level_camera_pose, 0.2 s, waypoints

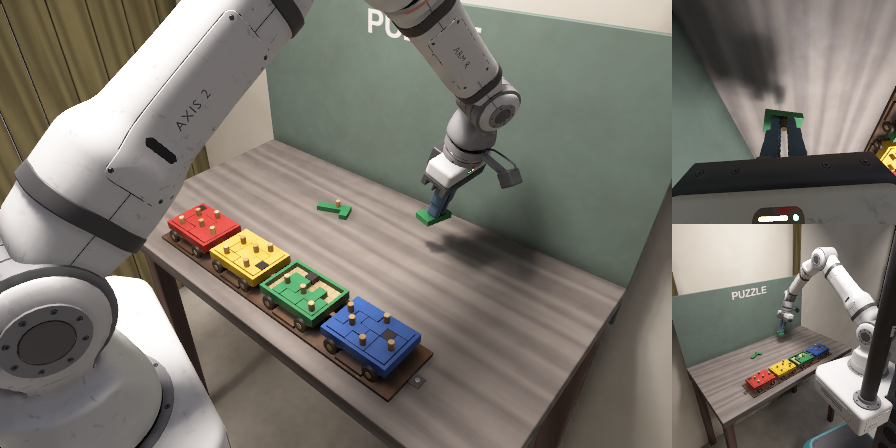R 160 497 731, -20 96 21, -72 0 -70, 8. Base. Camera 589, -2 58 81, 100 3 0
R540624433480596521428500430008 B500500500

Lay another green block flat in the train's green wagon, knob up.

R530623425473596511463500407000
